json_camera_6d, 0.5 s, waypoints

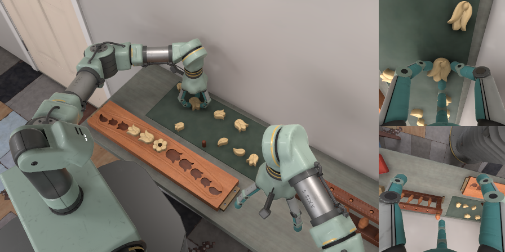R 198 175 946, 7 58 81, -57 -64 51, 142, tips 0 -82 147, 71 41 147, -71 41 147. L 24 -89 1435, 7 58 81, 14 -81 57, 39, tips 0 28 146, 25 -14 146, -23 -13 146. Base. Camera 1134, -7 -58 -81
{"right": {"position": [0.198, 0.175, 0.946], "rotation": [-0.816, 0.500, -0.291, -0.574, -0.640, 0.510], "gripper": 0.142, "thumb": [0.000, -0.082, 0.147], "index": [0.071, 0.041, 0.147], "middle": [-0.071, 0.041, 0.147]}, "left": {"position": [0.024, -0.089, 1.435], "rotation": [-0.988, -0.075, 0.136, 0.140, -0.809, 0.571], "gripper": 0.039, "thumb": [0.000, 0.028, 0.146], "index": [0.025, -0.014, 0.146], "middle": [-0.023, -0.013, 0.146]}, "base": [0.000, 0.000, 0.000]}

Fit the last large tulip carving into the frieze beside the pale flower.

{"right": {"position": [0.197, 0.175, 0.946], "rotation": [-0.816, 0.499, -0.291, -0.574, -0.641, 0.509], "gripper": 0.142, "thumb": [0.000, -0.082, 0.147], "index": [0.071, 0.041, 0.147], "middle": [-0.071, 0.041, 0.147]}, "left": {"position": [0.018, -0.085, 1.410], "rotation": [-0.992, -0.047, 0.115, 0.105, -0.811, 0.576], "gripper": 0.024, "thumb": [0.000, 0.024, 0.145], "index": [0.019, -0.011, 0.145], "middle": [-0.018, -0.011, 0.145]}, "base": [0.000, 0.000, 0.000]}
